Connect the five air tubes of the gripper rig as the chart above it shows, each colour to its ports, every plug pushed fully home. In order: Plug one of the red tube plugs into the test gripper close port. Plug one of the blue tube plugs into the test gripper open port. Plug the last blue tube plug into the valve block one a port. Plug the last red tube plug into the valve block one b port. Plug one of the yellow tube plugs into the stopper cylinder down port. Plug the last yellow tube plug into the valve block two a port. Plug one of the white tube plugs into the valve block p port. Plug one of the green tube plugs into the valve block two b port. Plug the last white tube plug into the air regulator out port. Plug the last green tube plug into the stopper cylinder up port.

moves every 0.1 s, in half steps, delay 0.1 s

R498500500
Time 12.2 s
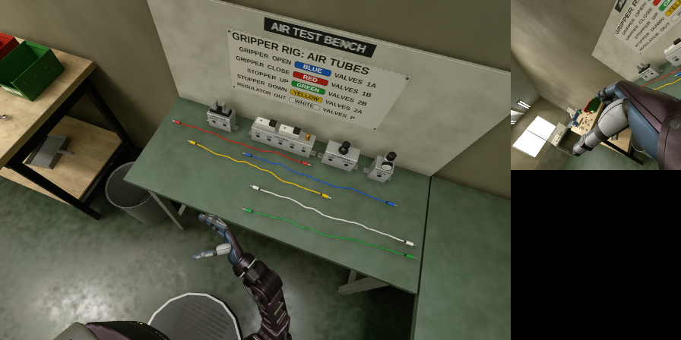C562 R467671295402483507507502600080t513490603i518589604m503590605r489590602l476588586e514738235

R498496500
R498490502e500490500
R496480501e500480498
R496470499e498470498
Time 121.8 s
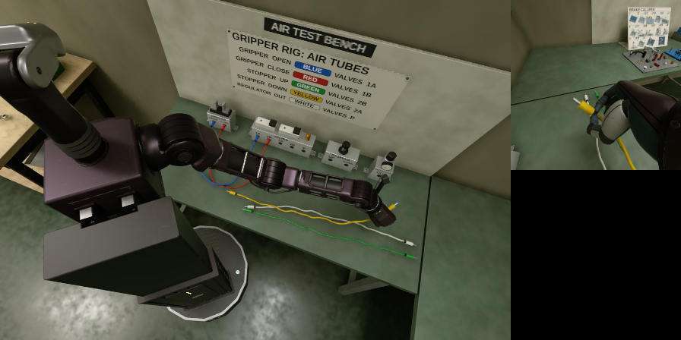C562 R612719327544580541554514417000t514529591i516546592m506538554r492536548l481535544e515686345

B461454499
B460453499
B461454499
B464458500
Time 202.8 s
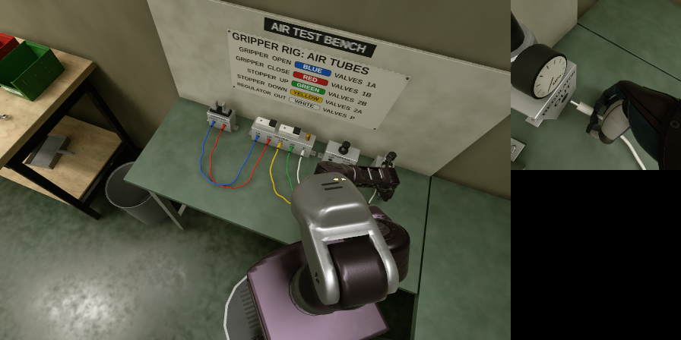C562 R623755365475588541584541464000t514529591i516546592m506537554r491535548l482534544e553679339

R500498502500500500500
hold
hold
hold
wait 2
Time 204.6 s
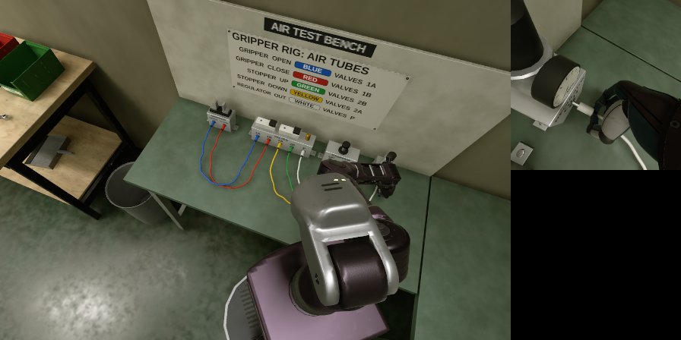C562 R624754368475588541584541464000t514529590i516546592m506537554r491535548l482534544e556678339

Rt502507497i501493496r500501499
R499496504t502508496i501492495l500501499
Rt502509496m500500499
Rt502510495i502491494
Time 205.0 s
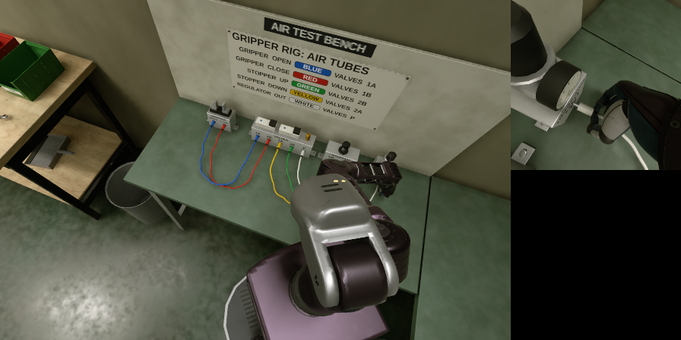C562 R624753368475588541584541463000t513530590i515546592m506537554r491536547l482535543e556677340

Ri502490494
hold
Rt502511494i502489493
R498498508t503513493i502488492
R499498514i502487492
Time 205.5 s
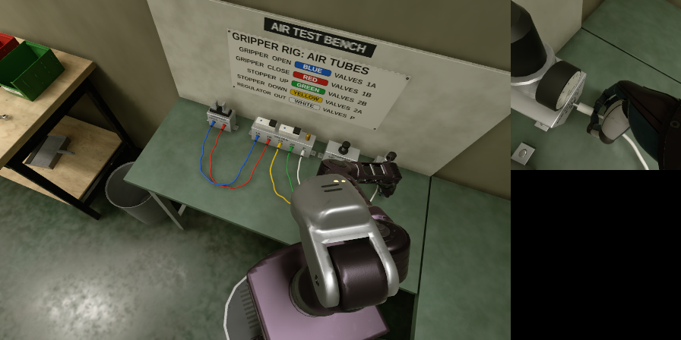C562 R624753368475588541584541463000t514530590i517546592m506537553r491536547l482535543e556677340

R501498516
R503496517
R504496519
R504498521
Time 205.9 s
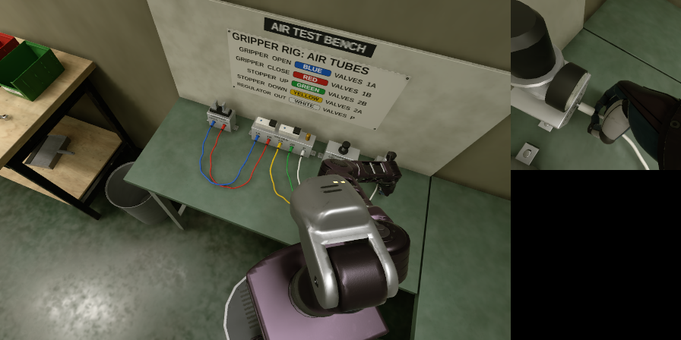C562 R624753370475588540584541463000t513531590i516546592m506537553r491536547l482535543e557677340

R504498521
R502498519
R503496517
R502496519
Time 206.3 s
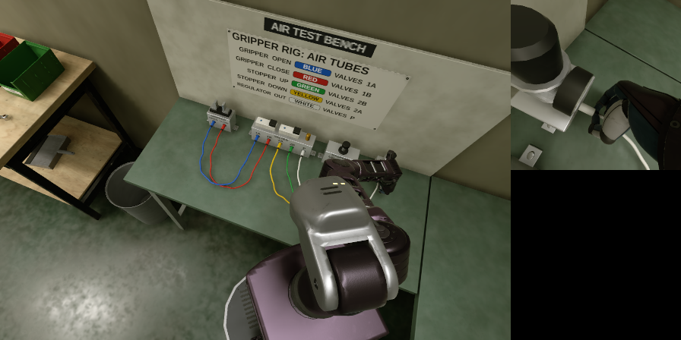C562 R625753371475588540583541463000t512531590i515546592m506537553r491536547l482535543e558677340

R504498519
R503498517
R500498508
R498498500
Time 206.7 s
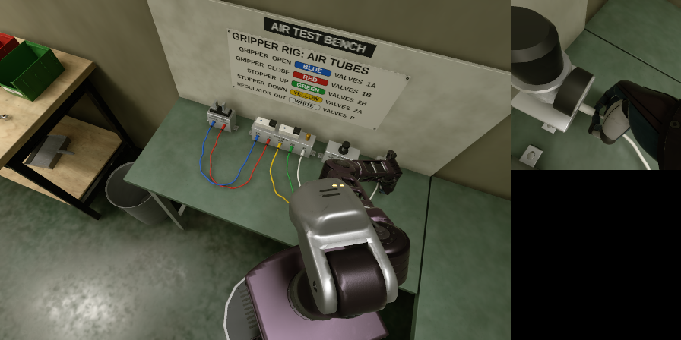C562 R625753371475588541583541463000t511531590i515546592m506537553r491536547l482535543e559677340

R497498495
R496498491
R494498491
Rt502511495i502489493
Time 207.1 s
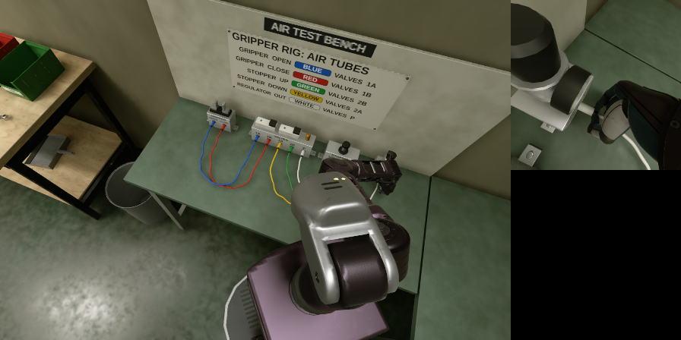C562 R624753370475588541584541464000t513531590i516546592m506537553r491536547l482535543e557677340

Rt502512494i502488492
R497498493
hold
hold
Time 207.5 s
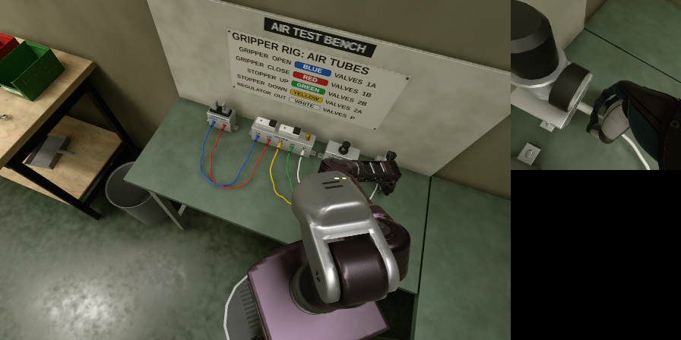C562 R624753370475588541584541464000t515531590i517546592m506537553r491536547l482535543e556677340

Rt502511494i501489492m500500501
Rt501505497i500495496m500500504r500499503l501499503
Rt500497500i499505499m500500505r500497505l501498505
Rt500494501i499508500m500498507r500499504l501498506
Rt499494501i498508500m499499506r500500502l500499502
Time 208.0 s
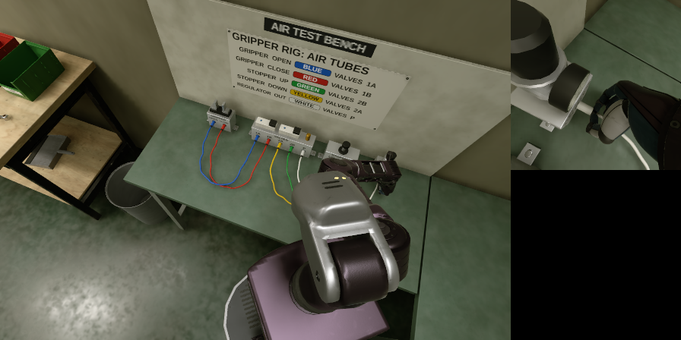C562 R624753370475588541584541464000t515529590i516547592m506537556r491535550l482534546e556677340

Rr500500502l500500501
Rt500499500i499502500l500500502
Rr500500502l500500501
R502486492i500499500r500500502l500500501
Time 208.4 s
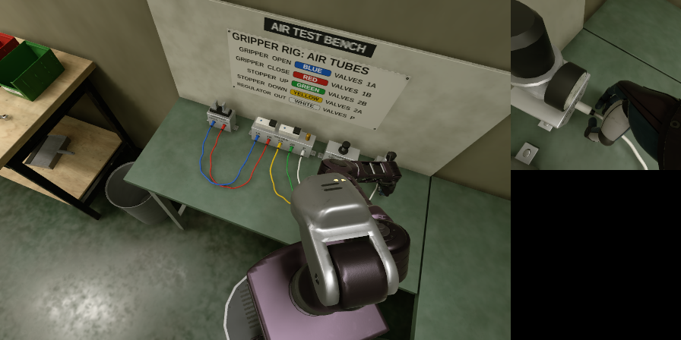C562 R624753369475588541584541464009t514524591i514555592m505536562r492534553l482533549e556677340

R506464481500502500500
R498452469497510504500
R484452458495522507500r500500501
R475464450492530509500
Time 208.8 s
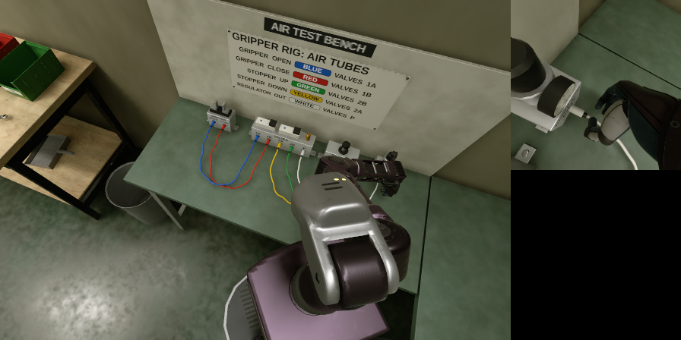C562 R625747366475588541582541461008t515524591i515554592m505536562r492534555l482533550e554675341

R476478446490534508500
R482486444488536508500
R487492442489536506500
R489494441489536504500e498486508
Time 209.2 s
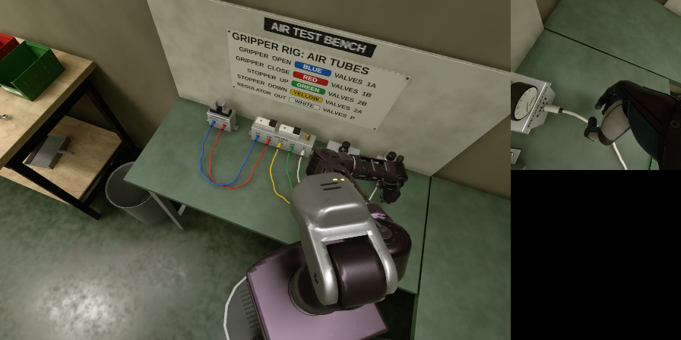C562 R620742355480589541568543440008t515525591i515554592m505536562r492534556l482533550e549670344

R489496441489534504500e500486508
R491496439489534502500
R491496439488534500500
R493496442486534497500
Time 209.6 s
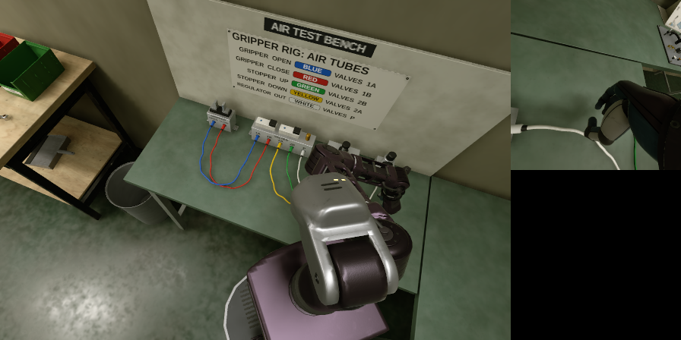C562 R619741343488592538549539422008t515525591i515554592m505536562r492534556l482533550e548667345

R493496444487536495500
R493498444487534493500
R495498444487534493500
R494498446485532491500
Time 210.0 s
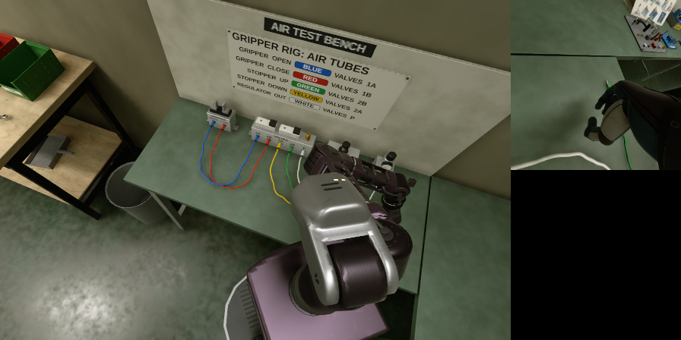C562 R618741330500595531528530409008t515525591i515554592m505536562r492534556l482533550e547667345

R494498446483532491500
R494498446484532489500
R494500448484532489500
R494500448484532487500
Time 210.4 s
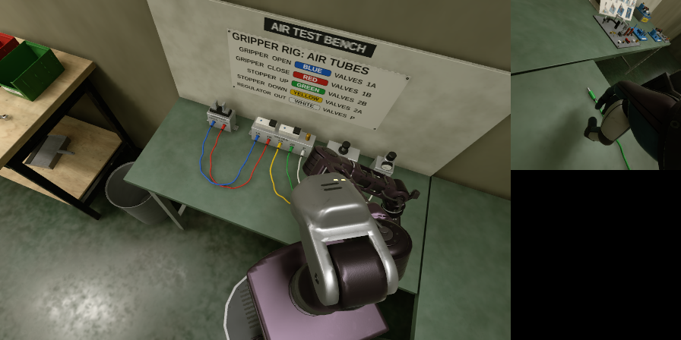C562 R618740319513597519507518402008t515525591i515554592m505536562r492534556l482533550e547669344

R495502450484530487500
R495504450484528487500
R495506452483528484500
R494514460484526487500
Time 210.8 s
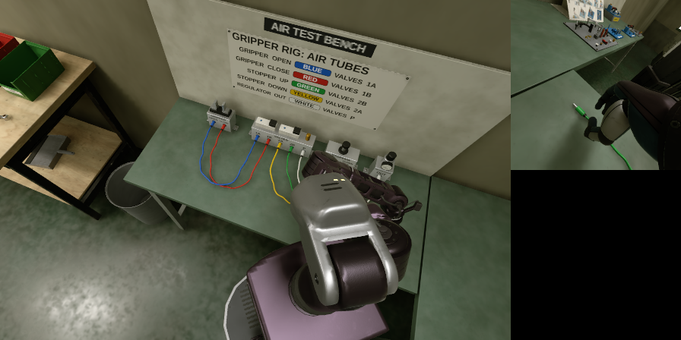C562 R617741308525597504486507401008t515525591i515554592m505536562r492534556l482533550e547672342

R495524475488518489500
R499522485493512493500
R499512494
R498504498
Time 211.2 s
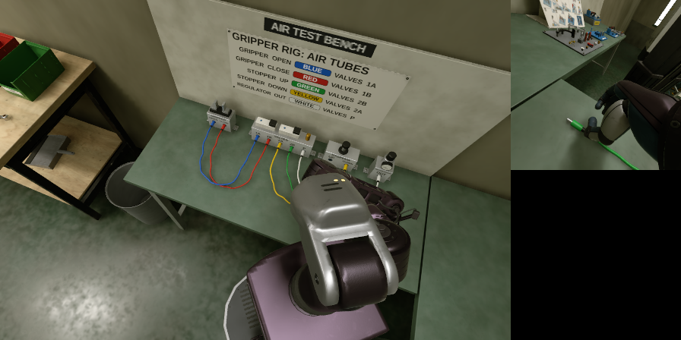C562 R617745301533594491472500404008t515525591i515554592m505536562r492534556l482533550e547677339

R498502500500500500500
hold
hold
hold
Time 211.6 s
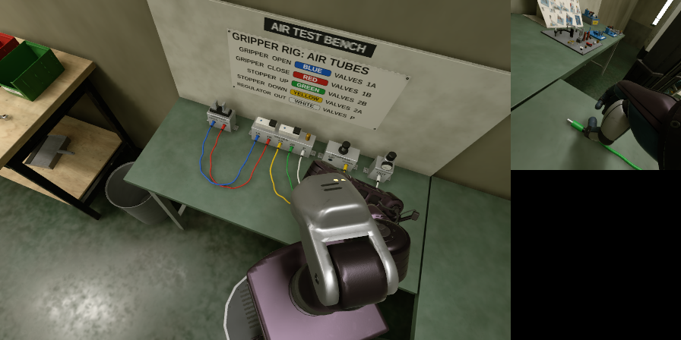C562 R617746301533594490471500404008t515525591i515554592m505536562r492534556l482533550e548678339

R499524504500506500500
R498552508500512500500
R499564506500512500500
R500562502500510500500
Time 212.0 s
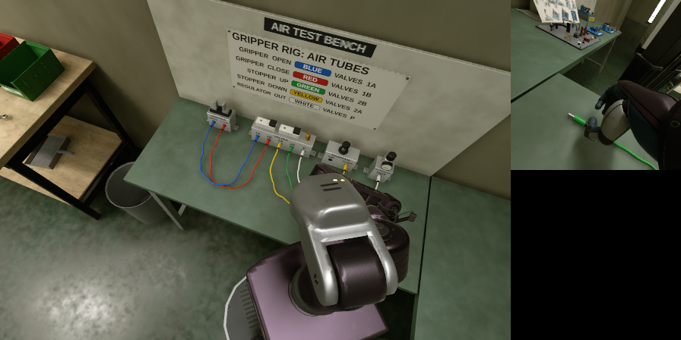C562 R617753302532594488466500406008t515525591i515554592m505536562r492534556l482533550e550680337

R498548500
R498532498
R498516500
R498506500
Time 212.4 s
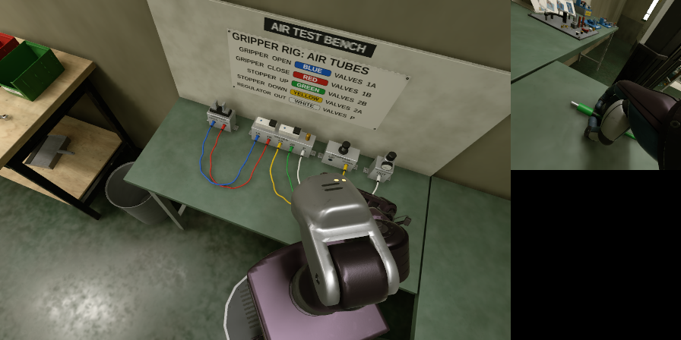C562 R617762302532594487463499407008t515525590i515554592m505536562r492534556l482533550e554685333

hold
hold
Rt500504500i501495500
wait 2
Ri500495500
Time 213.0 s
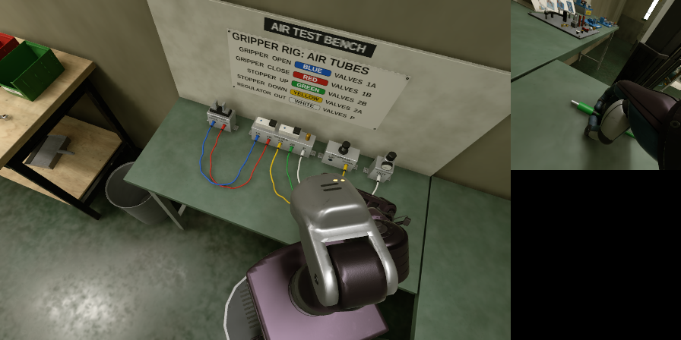C562 R617762302532594487463500407004t515527590i515551591m505536562r492534556l482533550e555686332

hold
Rt499497500i500496500
Rt499500499i500499499
Rt500504498i501496498m500501499r500500498l500500499
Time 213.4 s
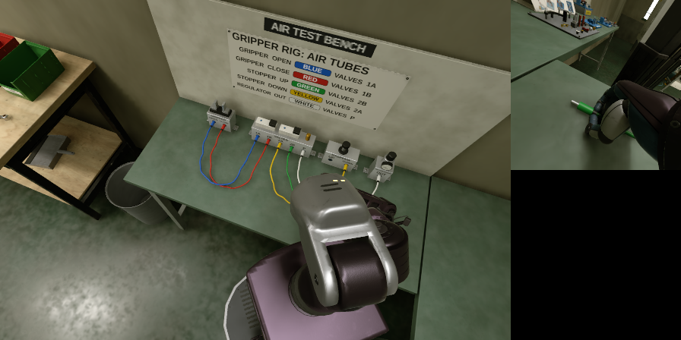C562 R617762302532594487463500407001t515528590i515547592m505536562r492534556l482533550e555686332

Rt501509496i502494496m501500497l501500498
Rr500500497
R498490498502498500500t500507498i500493497m500500497l501500498e500490508
R498472498502496498500t500504500i499496499m500500497r500500498l500500498e491482517
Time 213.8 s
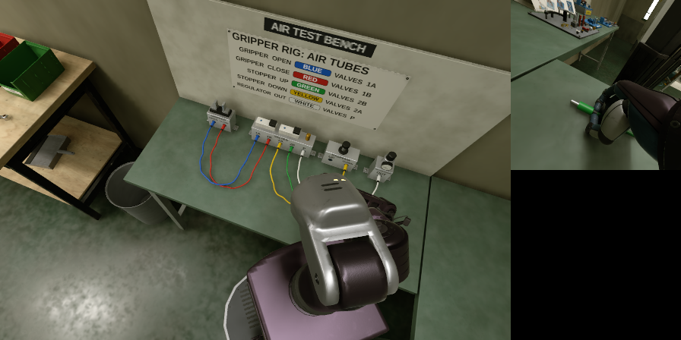C562 R617763302532594487463500407000t515529589i517546590m506536559r492534554l482533548e555686332

R498458500505488497500t500503500i500497499r500500498l500500498
R497454504511478496500t500504499i501496499m500500497r500500498l500500498
R498456510513470496500r500500498
R499460516513468494500m500501498r500501498l500501498
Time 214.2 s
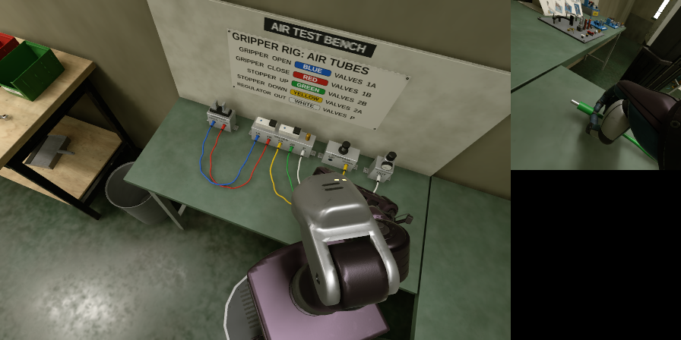C562 R617755303534594495472505404000t515529590i516546592m506536556r492534551l482533546e549681336

R497468524515468495500
R496476532515468495500e466480508
R496482540515466495500e473476511
R496488540513466494500t500505498i500495497r500501499e479476512
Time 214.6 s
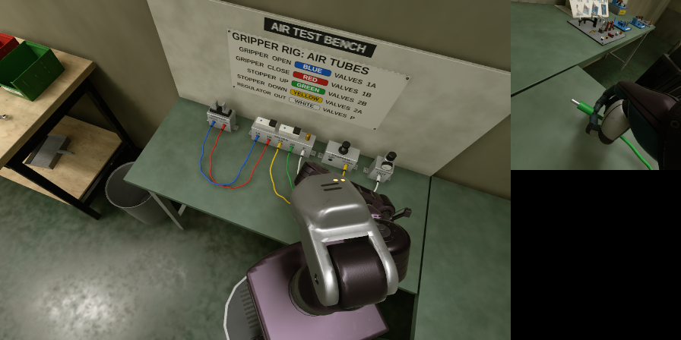C562 R617748309536592513495516401000t515529591i516546592m505537554r492535549l482534544e541677338

R496492540513468494500e480480508
R496494542515468495500e481488502
R496494542515468495500e480496496
R496496542515468495500e480502490
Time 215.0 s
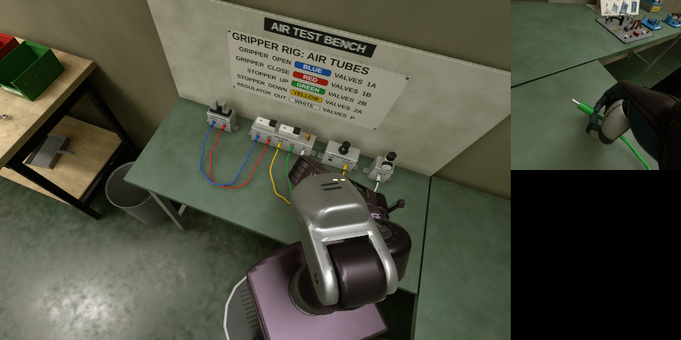C562 R617746318534589531520526405000t515529590i515546592m506537554r492535548l482534544e537673340

R496496542516468493500e480508486
R496498542515468495500e481512484
R496498540515468495500t500506497i501494497m500500499e485518481
R496498540515466495500t501505498i501495497r500501499e488520479
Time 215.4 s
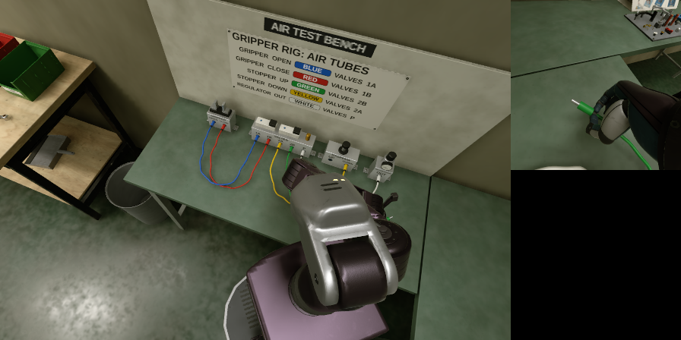C562 R616746328528583548542534416000t515529590i515546592m506537554r492535548l482534544e532674337

R498496540515466495500t501506497i501494497l500501499e492520480
R496498542515468495500t501507497i502493496e496520481
R496498544515468495500t501508496i502492495e499516485
R497498546515470495500t501509496e503512493
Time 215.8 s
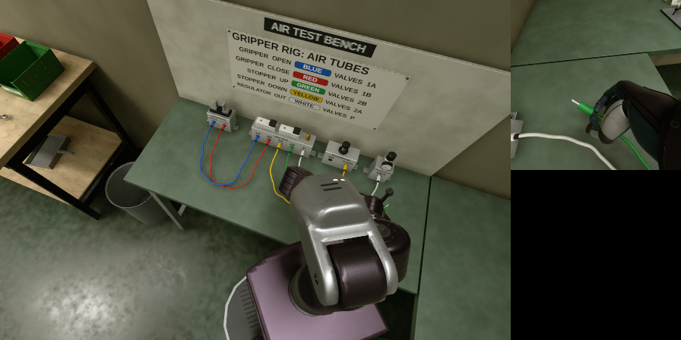C562 R615745338517576562562541433000t515529590i516546592m506537553r492536548l482535543e530677333

R497498538511478498500t501510495i500491494e505506497
Rt501507497i499493496m500501499e504504499
R500498502502498498500t500506498i498494497
Rt500504498i499496498
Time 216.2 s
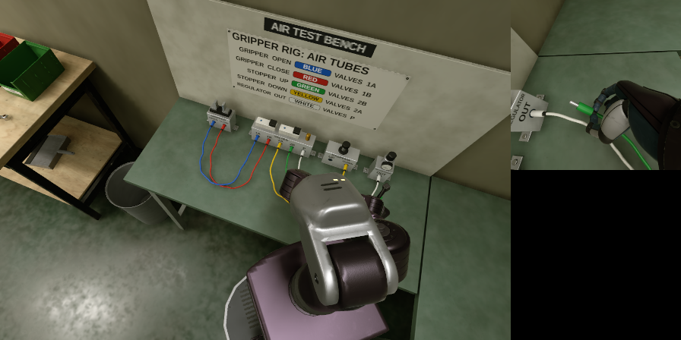C562 R614745346508572569572544446000t515530590i517546592m506538553r492536547l482535543e531679332

Ri500495498m500500501
Rt501505498l500499501
hold
B505505500
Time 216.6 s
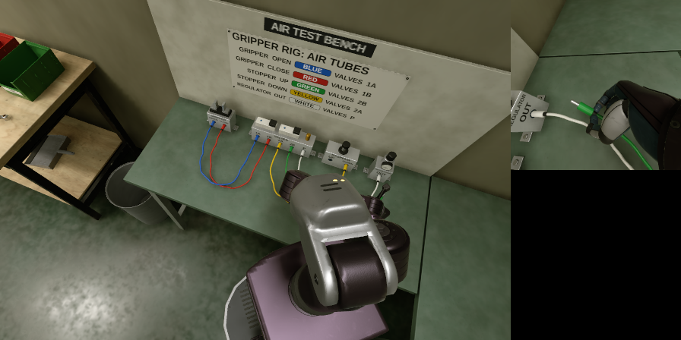C562 R615745346509571570573543447000t514529591i516546592m506538553r492536547l482535543e531679332

B513515500
B523526500
R487496504 B531534500
B536540500
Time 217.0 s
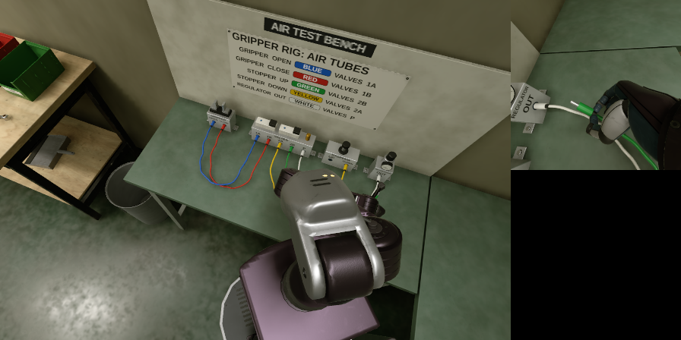C562 R608745348508571570572544447000t514529591i515546592m506538553r492536547l482534544e523679335

B539544500
B540544500
B538542500
B533537500
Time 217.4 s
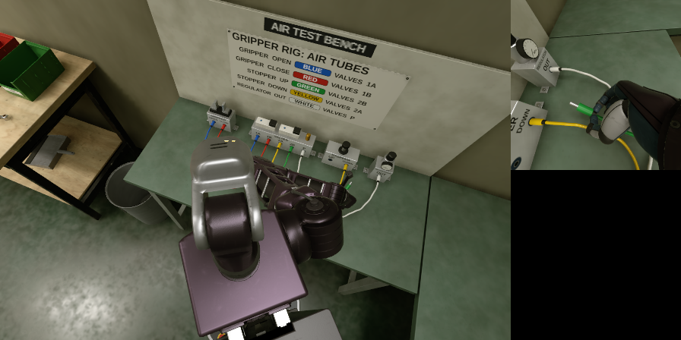C562 R584745358509571570573543447000t514529591i515546592m506538553r492536547l482534544e500679345

B527530500
B519520500
B509510500
hold
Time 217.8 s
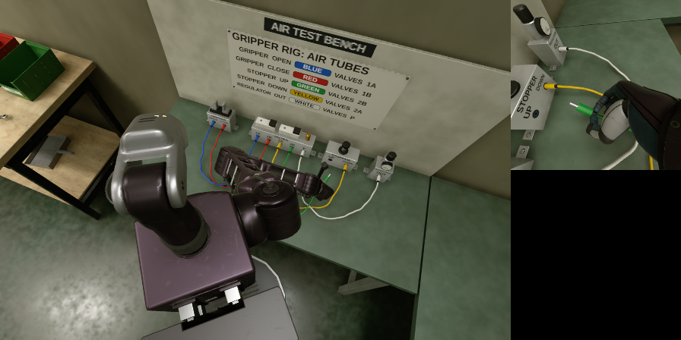C562 R567744366509571570573543447000t514529591i515546592m506538553r492536547l482534544e483679352

hold
hold
hold
R493498503500500500500
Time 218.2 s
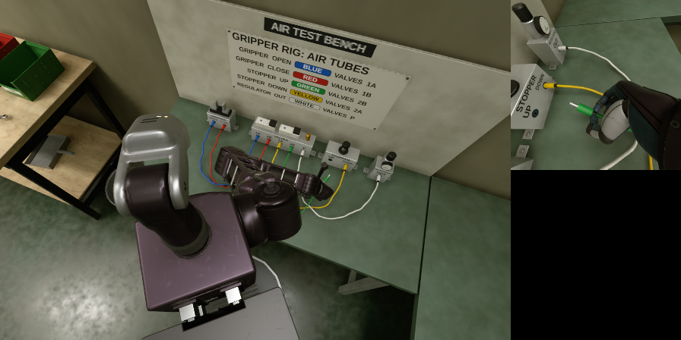C562 R567745365509571570572544447000t514529591i515546592m506538553r492536547l482534544e483679352

hold
hold
hold
R506506509493490503500e522494514
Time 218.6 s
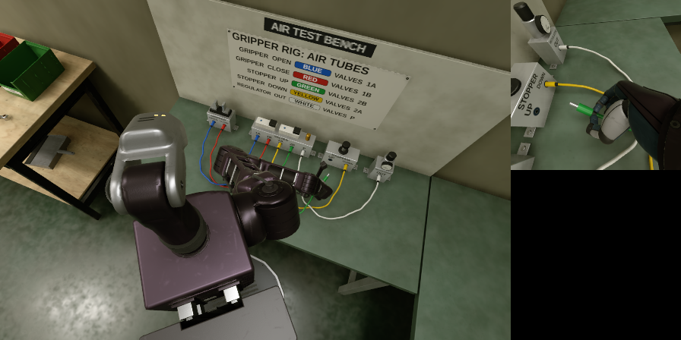C562 R567745366509571570572544447000t514529591i515546592m506538553r492536547l482534544e483679352

R514512523487480506500e543486531
R519514530482476507500i501494497m500499501r500499501e552480537
R517514530482476509500e553480533
R513514527482474509500i501495497e548484524
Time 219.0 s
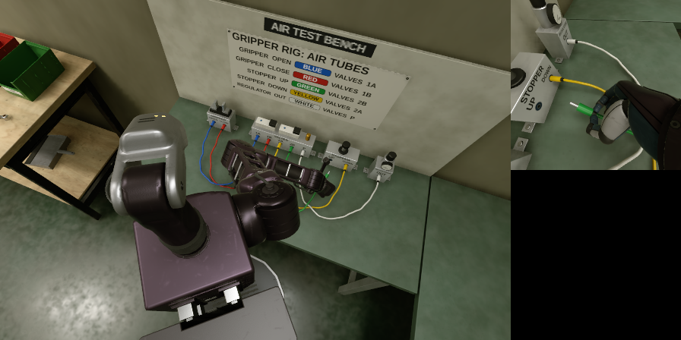C562 R569747370498577564577542452000t514529591i516546592m506538554r492536548l482534544e490677357

R511512527482474507500
R513512527482474507500t501506497
R513512527482476507500
R511512527487484506500
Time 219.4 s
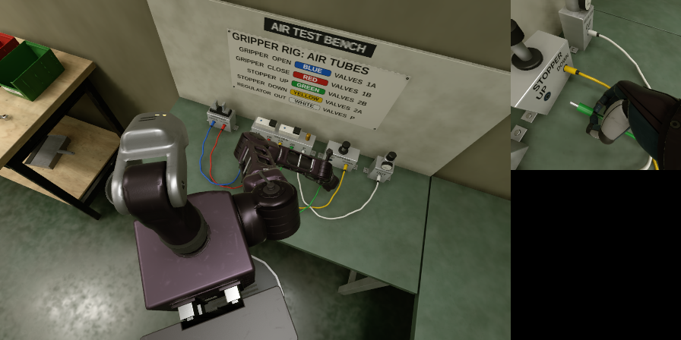C562 R571751376483584552583541461000t514529591i516546592m506537554r492535548l482534544e499674361

R508510522493492503500t501505498
R506506513
R501500504
hold
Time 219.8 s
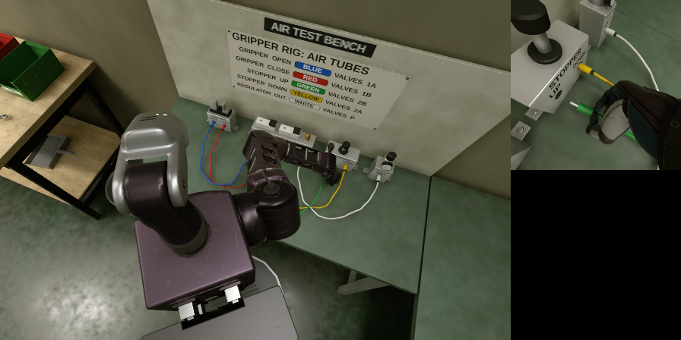C562 R574753381476586544585541466000t514529591i516546592m506537554r492535548l482534544e504674362

hold
R498500500
hold
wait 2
R505502507
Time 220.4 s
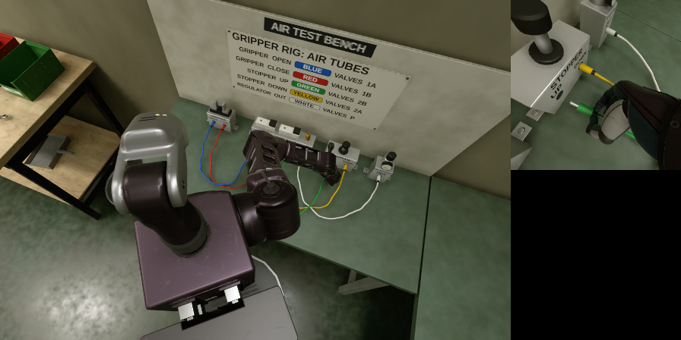C562 R574753381476586545585541466000t514529591i516546592m506537554r492535548l482534544e504674362

R511506516
R511504516
R506500513
R500498508
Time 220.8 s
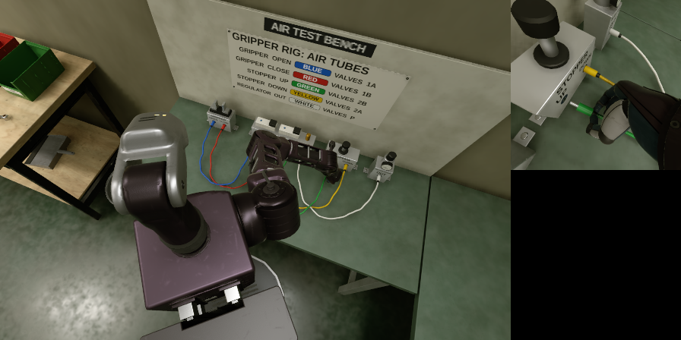C562 R575754384476586544585541466000t514529591i516546592m506537554r492535548l482534544e507674362

R500498502
hold
hold
R500498500
R502498500
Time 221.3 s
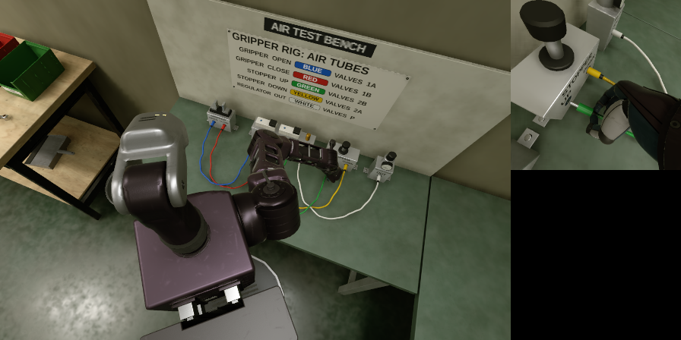C562 R576754385476586545585541466000t514529591i516546592m506537554r492535548l482534544e508674362

R502498502
R502498502
R501498504
R501498504
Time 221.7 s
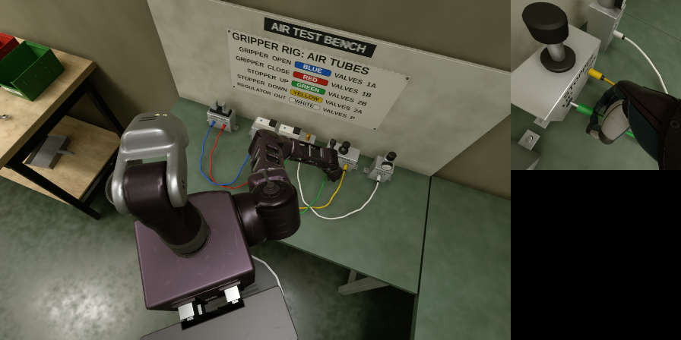C562 R576754386476586544585541466000t514529591i516546592m506537554r492535548l482534544e508674362

R499498506
R499496506
R499494506t501506497i501494497
R498494508t501507497m500501499r499501499
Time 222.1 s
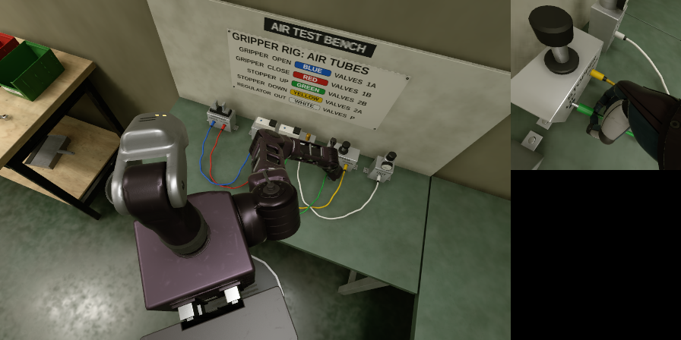C562 R577754387477586545585541466000t514529591i516546592m506537554r492535548l482534544e509673363

Rt502508497i502493496l500501499
Rt502509496i502492495
Ri502490494r500500499
Rt502510495
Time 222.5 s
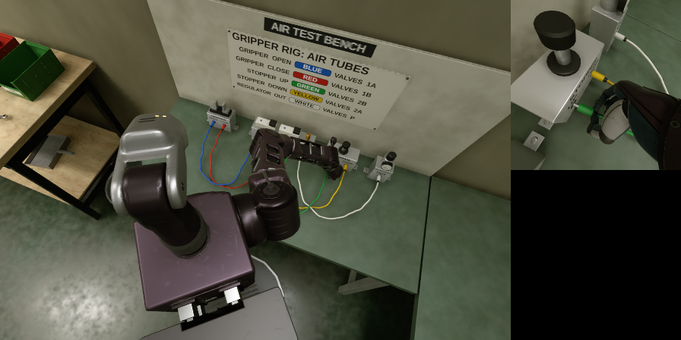C562 R577754387477586545585541465000t514530590i517546593m506538553r491536548l481535543e509673363

hold
hold
R499498506t503511495i503488493
R498496510t503512494i503487492
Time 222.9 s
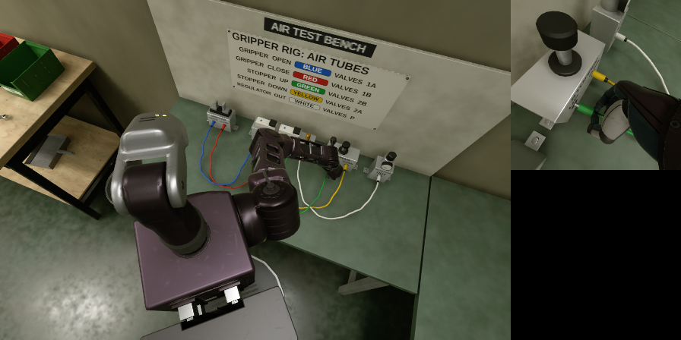C562 R577754387477586545585541466000t513530590i515546592m506538553r491536547l481535543e509673363

R499496514t503513493
R500496518
R502498519
R502498521
